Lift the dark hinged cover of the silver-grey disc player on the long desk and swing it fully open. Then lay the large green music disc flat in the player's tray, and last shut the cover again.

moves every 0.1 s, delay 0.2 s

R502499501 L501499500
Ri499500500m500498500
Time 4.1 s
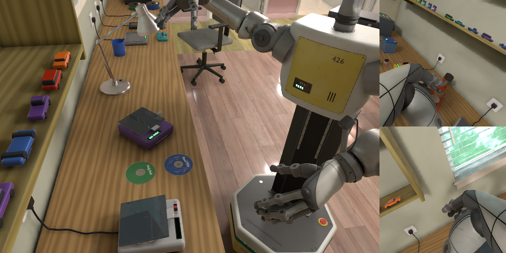C539 R493578471467558426411508545104t509490633i525612635m507613635r489613631e510577573 L545624351421547539542496590104t509510633i525388635m507387635r489387631e661656346

Ri497500500m499479498r500489501
R501499500i494500500m498453484r499455493
Ri493500499m500441458r499437468
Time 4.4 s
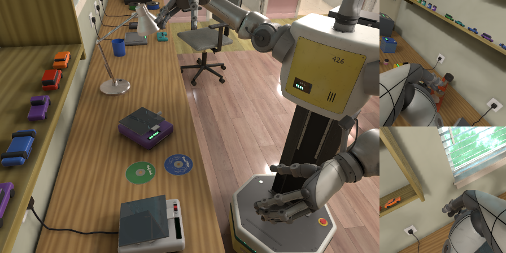C539 R493578471467558426411508546104t509490633i524612635m507611635r489613631e510577573 L545624351421548539543496590104t509510633i525388635m507387635r489387631e661656345

Rm501457454r500445443
Rm502481466r501474449
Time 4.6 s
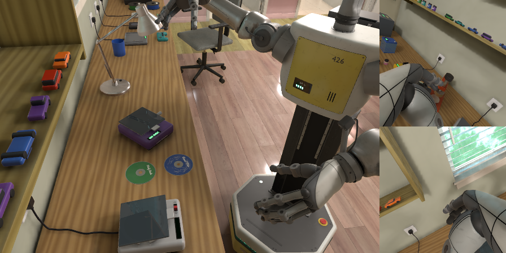C539 R493578471467558426411508545089t509490633i520612635m505577627r488583630e510577573 L545624351421548539543496590104t509510633i525388635m507387635r489387631e661656345

Rr501494475
Rm500499493r501499493
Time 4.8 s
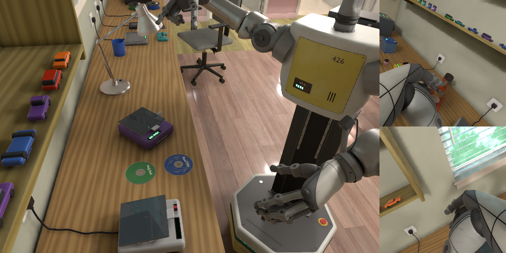C539 R493578471467558426411508545074t509490633i517612634m506549592r488544589e510577573 L545624351421548539543496590104t509510633i525388635m507387635r489387631e661656345

Rm500500495r501501497
hold
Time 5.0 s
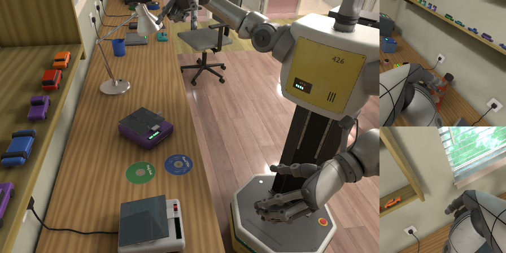C539 R493578471467558426411508546073t509490633i517612634m507547585r489543575e510577573 L545624351421548539543496590104t509510633i525388635m507387635r489387631e661656345

R501500501499500499500t500502501i499498501r500501498
R501502500496499496500t500501501i499499501
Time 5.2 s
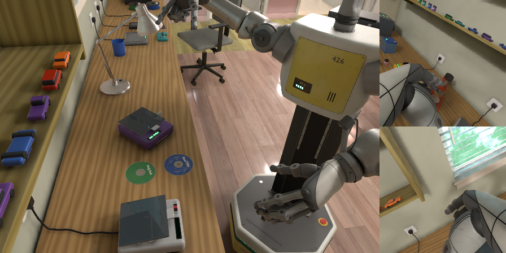C539 R492578471467558426411508545074t509490633i517612634m506547581r489543573e510577573 L545624351421548539543496590104t509510633i525388635m507387635r489387631e661656345

R500505499491497491500t500502501i499497501
R499509497487496484500i500498501
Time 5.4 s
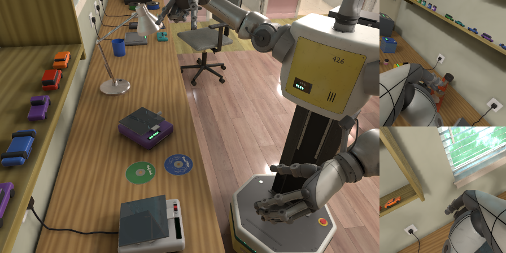C539 R493578471468558425411510545073t509491633i516612634m507547581r489544572e510578573 L545624351421548539543496590104t509510633i525388635m507387635r489387631e661656345

R498514495485494478500i500499500
R497520492484493470500t500501500
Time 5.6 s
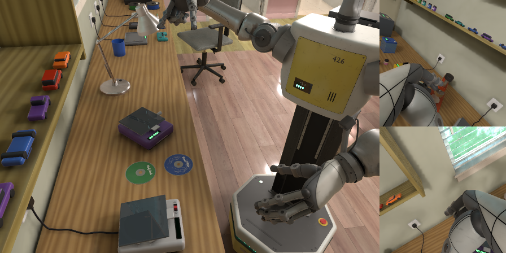C539 R493579470475554420412522542070t509492634i516609635m507547581r489543572e508583572 L545624351421547539543496590104t509510633i525388635m507387635r489387631e661656345

R497524490485492462500t500507501i500494501m500500499r500500499
R498527487490492459500t500502500i500498500m500501500r500500499
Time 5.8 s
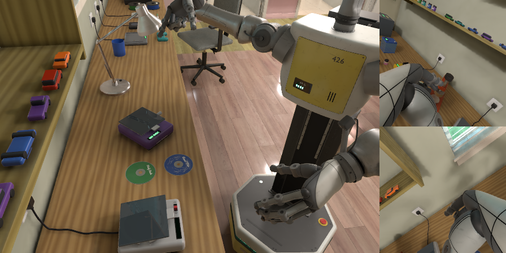C539 R492583468489547413416543534069t509492634i516609635m507547580r489543572e505593572 L545624351421548539543496590104t509510633i525388635m507387635r489387631e661656345

R498528485495494459500t500502500r501500500
R499529484500497459500t499503501i500496501m500500499r500500499
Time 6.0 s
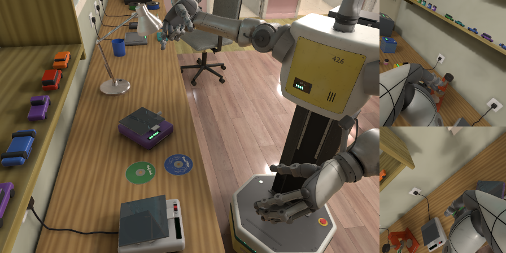C539 R492588465508538408432569523064t510496634i516606636m507547580r489544571e503605570 L545624351421548539542496590104t509510633i525388635m507387635r489387631e661656345

R500529484504500460500t500500499i500499500m500499500r500500501
R501529483508503461500t500499500
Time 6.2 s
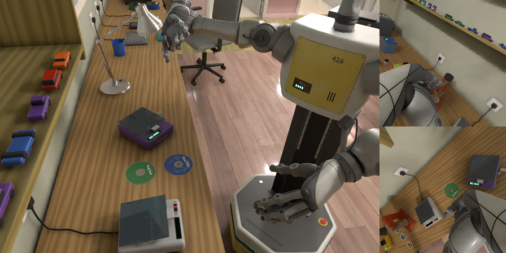C539 R492595462522531407457588519065t510496634i516606635m507548580r490543571e502610568 L545624351421548539542496590104t509510633i525388635m507387635r489387631e661656345

R501528483510506463500t499505501i500494501m500500499r500500499
R502528483512510465500t500500499i500500499m500501500r499500500
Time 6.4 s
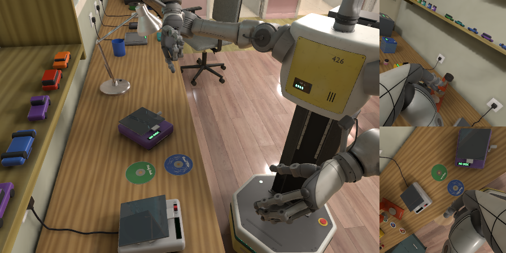C539 R492601458530526408486596523061t510498634i516603636m507547580r489543571e500612566 L545624351421548539542496590104t509510633i525388635m507387635r489387631e661656345

R503528483513513466500t500502499i500498499r500499500
R504527483514516466500i500501499m500500501r500500501
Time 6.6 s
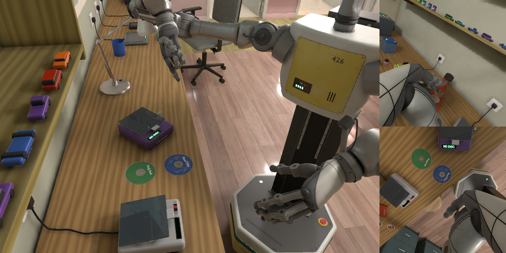C539 R492607454532525409515594530060t510498635i516601636m507547579r489544571e498612562 L545624351421548539542496590104t509510633i525388635m507387635r489387631e661656345

R504526483514518467500t500503500i500498500
R505526482513520468500t500505501i500494501r500501500
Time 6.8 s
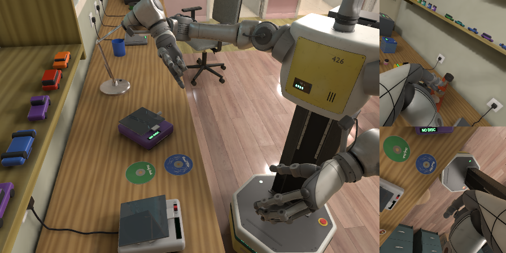C539 R492614450529526408542583536060t510499634i516601635m507548580r489543571e496614559 L545624351421548539542496590104t509510633i525388635m507387635r489387631e661656345

R505526481512523468500t500510501i500489501m500500497r500500497
R505525481511525469500t500502500i500499500m501500500r501500500
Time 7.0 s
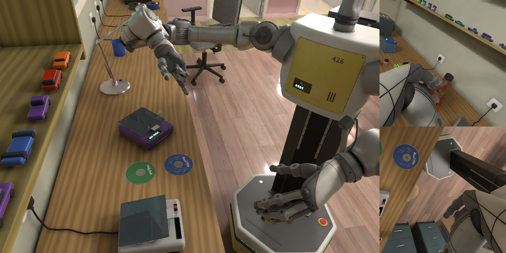C539 R493620446522529407567565537058t510500634i516600635m507547580r489543571e494617556 L545624351421548539542496590104t509510633i525388635m507387635r489387631e661656345

R505524481510525470500t499502500i500499500m501500500r500499500
R506524480509526470500t500509500i501491500m500500499r500500499e507525501
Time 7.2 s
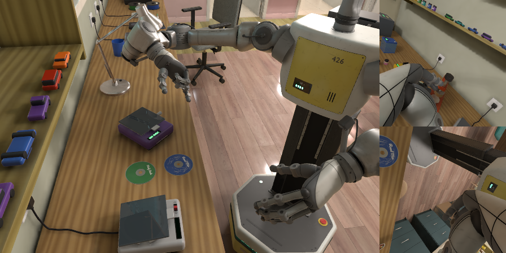C539 R493626442513534407586543527049t511505635i516593636m507547579r489544570e494621554 L545624351421548539542496590104t509510633i525388635m507387635r489387631e661656345

R506524479507527471500t500500499i500499499m499500501r500500501
R505524478505528472500i500502499
